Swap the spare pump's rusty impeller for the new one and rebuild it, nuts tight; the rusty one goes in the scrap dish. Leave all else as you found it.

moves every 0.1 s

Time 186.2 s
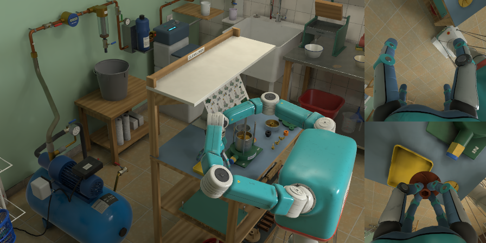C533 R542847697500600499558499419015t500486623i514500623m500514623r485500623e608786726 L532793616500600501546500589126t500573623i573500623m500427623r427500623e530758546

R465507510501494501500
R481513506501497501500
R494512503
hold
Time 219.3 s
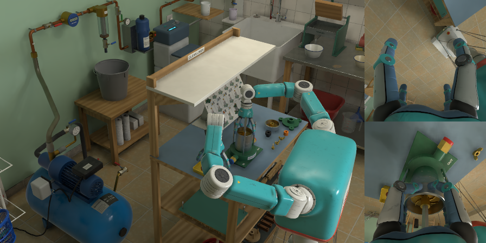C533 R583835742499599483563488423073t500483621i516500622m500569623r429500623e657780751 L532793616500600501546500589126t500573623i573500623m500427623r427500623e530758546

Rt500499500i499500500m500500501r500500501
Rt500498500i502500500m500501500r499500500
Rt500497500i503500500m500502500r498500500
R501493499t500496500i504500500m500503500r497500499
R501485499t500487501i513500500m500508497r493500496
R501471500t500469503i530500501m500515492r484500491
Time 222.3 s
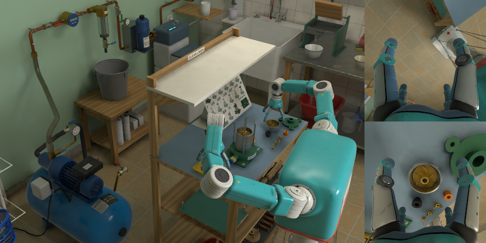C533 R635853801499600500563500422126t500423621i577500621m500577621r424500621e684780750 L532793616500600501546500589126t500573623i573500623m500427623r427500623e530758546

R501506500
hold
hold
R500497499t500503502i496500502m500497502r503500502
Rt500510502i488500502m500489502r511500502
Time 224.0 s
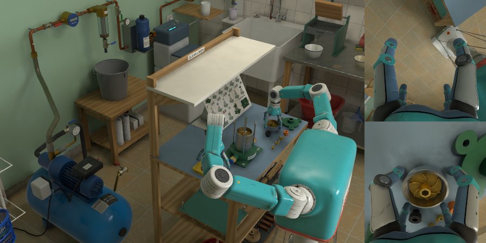C533 R634865801500600500563500422104t500441623i559500623m500559623r441500624e680784751 L532793616500600501546500589126t500573623i573500623m500427623r427500623e530758546

Rt500508500i496500500m500496500r503500500
Rt500509500r504500500
Rt500506500m500495500r504500500
Rt500501500i496500500m500495500r504500500
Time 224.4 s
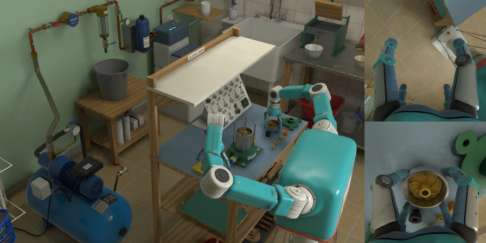C533 R634865801500600500563500422093t500448623i555500623m500555623r444500623e680784751 L532793616500600501546500589126t500573623i573500623m500427623r427500623e530758546

Rt500499500i496500500m500495500r504500500
Ri496500500m500495500r505500500
Rt500501500i495500500m500495500r505500500
Rt500503500i495500500m500501500r505500500
Ri495500500m500501500r505500500
Rt500503500i501500500r499500500
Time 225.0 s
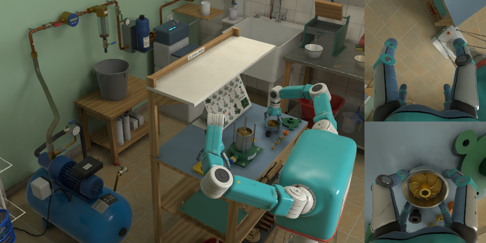C533 R634865801500600500563500422089t500450623i551500623m500552623r449500623e680784751 L532793616500600501546500589126t500573623i573500623m500427623r427500623e530758546

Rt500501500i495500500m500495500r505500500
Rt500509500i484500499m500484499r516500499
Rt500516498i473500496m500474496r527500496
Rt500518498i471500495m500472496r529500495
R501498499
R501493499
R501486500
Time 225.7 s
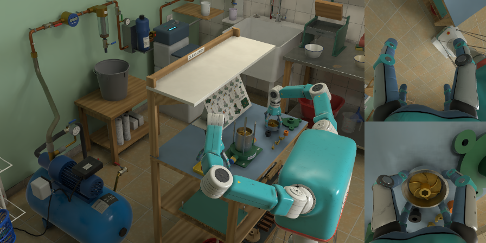C533 R634865801500600500563500423085t500451623i549500623m500549623r451500623e681784751 L532793616500600500546500589126t500573623i573500623m500427623r427500623e530758546

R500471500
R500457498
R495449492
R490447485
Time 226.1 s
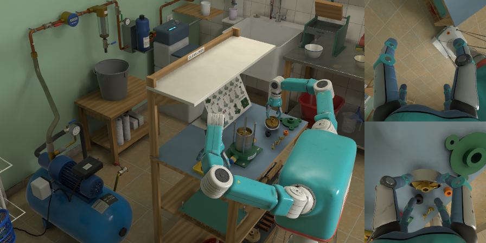C533 R633846799500600500563500422053t500464622i530500621m500531621r470500621e684778750 L532793616500600501546500589126t500573623i573500623m500427623r427500623e530758546

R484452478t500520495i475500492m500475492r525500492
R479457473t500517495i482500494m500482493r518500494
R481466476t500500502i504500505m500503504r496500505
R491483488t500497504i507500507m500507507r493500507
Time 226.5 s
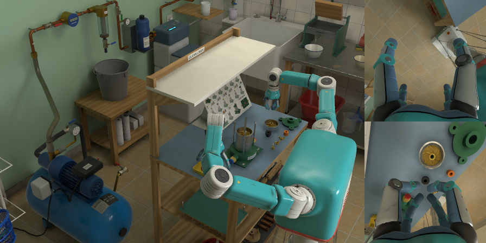C533 R625830789500600501563500423028t500476620i517500619m500518619r483500619e686772748 L532793616500600501546500589126t500573623i573500623m500427623r427500623e530758546

Rt500496504i506500506m500507506r493500506
Rt500501501i500500502m500500502r500500502
R501499500500500500500t500504501i497500501m500497501r503500501
R501497499t500498500i507500500m500506500r493500500
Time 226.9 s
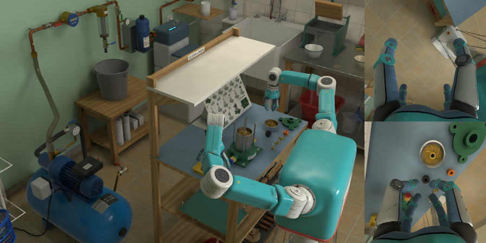C533 R625830789500600501563500422032t500475623i520500623m500521623r480500623e685772748 L532793616500600501546500589126t500573623i573500623m500427623r427500623e530758546

R502492501t500488500i517500500m500515500r484500500
R504486505t500479500i525500500m500524500r476500500
R511486516t500475500i528500500m500527500r472500500
R519491526t500474500i529500500m500529500r471500500
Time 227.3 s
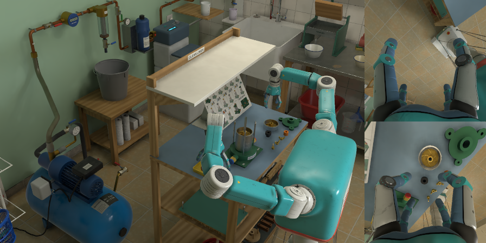C533 R628825794500600501563500422079t500453623i546500624m500545624r454500624e685772748 L532793616500600501546500589126t500573623i573500623m500427623r427500623e530758546

R519502527t500479500i523500500m500523500r477500500
R515513521i514500499
R508528511500500500500
R503541504
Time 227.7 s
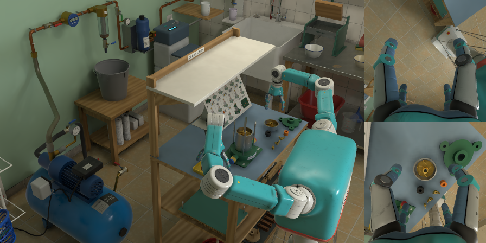C533 R633834802500600500563500422114t500436623i564500623m500564624r436500624e683775749 L532793616500600501546500589126t500573623i573500623m500427623r427500623e530758546

R500547501
R500546500
R500535500
R500523499
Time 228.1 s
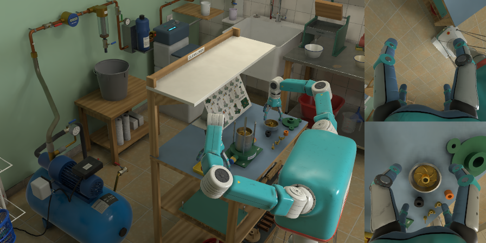C533 R633852802500600500563500422115t500436623i564500623m500564624r436500624e682780750 L532793616500600501546500589126t500573623i573500623m500427623r427500623e530758546

R501511499
hold
R501499500
hold
Rt500505500i496500500m500498500r502500500
R500505499t500506500i495500500m500496500r504500500
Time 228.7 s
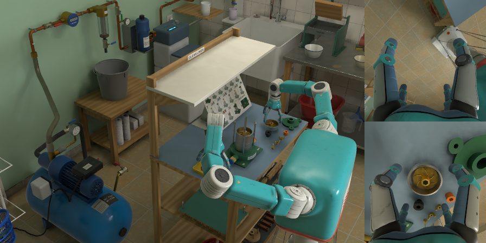C533 R633854802500600500563500422113t500437623i563500623m500564624r436500624e682782751 L532793616500600501546500589126t500573623i573500623m500427623r427500623e530758546

R500513499i495500500
R501520500i495500500m500496499r503500499
R501522500t500501500i495500500m500496500r503500500
R501517500t500501500i495500500m500496500r504500500
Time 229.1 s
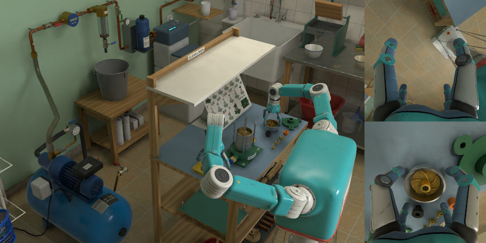C533 R633862802500600500563500422103t500442623i557500623m500558623r441500623e680785751 L532793616500600501546500589126t500573623i573500623m500427623r427500623e530758546

R500510500t500502500i495500500m500495500r505500500
R500504499t500503500i494500500
Rt500503500i494500500m500496500r504500500
Rt500503500i495500500m500495500r505500500
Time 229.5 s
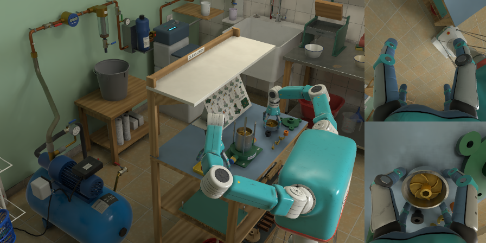C533 R633865801500600500563500422096t500445623i551500623m500554623r446500623e680786751 L532793616500600501546500589126t500573623i573500623m500427623r427500623e530758546

R501498500t500503500i495500500m500495500
Rt500503500i499500500m500495500r505500500
Rt500504500m500501500r499500500
Rt500504500m500501500
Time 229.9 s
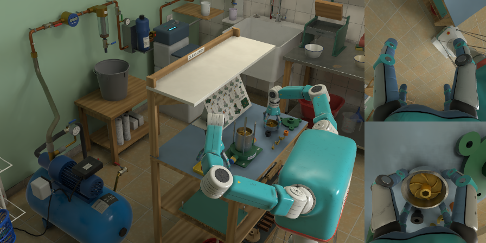C533 R633865801500600500563500422089t500449623i550500623m500552623r447500623e680786751 L532793616500600501546500589126t500573623i573500623m500427623r427500623e530758546

Rt500504500
Rt500501500i495500500m500496500r504500500
Rt500511499i481500498m500481499r519500499
Rt500521497i468500494m500468495r532500495
Rt500525495i463500490m500463491r537500492
R501495500i464500491
R501487499t500524496m500464492
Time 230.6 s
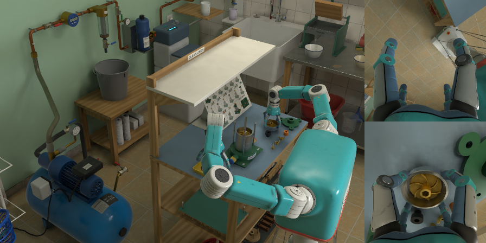C533 R633865801500600500563500422084t500452623i547500623m500549623r450500623e680786751 L532793616500600501546500589126t500573623i573500623m500427623r427500623e530758546

R500473499
R499457498
R496449494
R491448486
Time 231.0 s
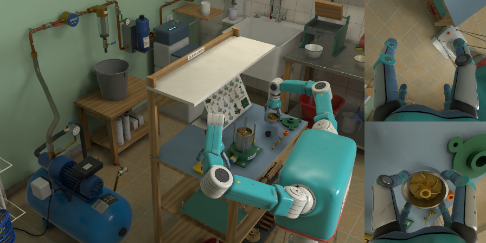C533 R632850801500600500563500422084t500452623i547500623m500549623r450500623e683780750 L532793616500600500546500589126t500573623i573500623m500427623r427500623e530758546

R485452479499501500500
R481455474
R479457471
R479458471500501501500
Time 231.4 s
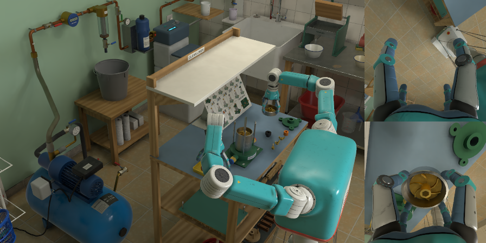C533 R624830790500600500562500422084t500452623i547500623m500549623r450500623e685774749 L532793616500600500546500589126t500573623i573500623m500427623r427500623e530758546

R478458471e496488498
R477457471500501500500
R477458471
R477459470
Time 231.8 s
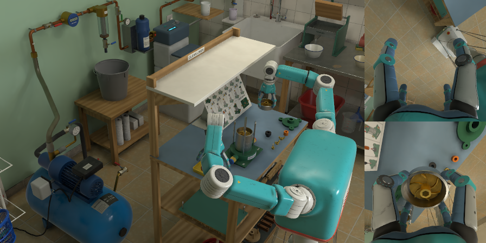C533 R615813777500600501561501421084t500452623i547500623m500549623r450500623e681770748 L532793616500600500546500589126t500573623i573500623m500427623r427500623e530758546

R477461468
R474466466500501500500
R471473463
R469481460
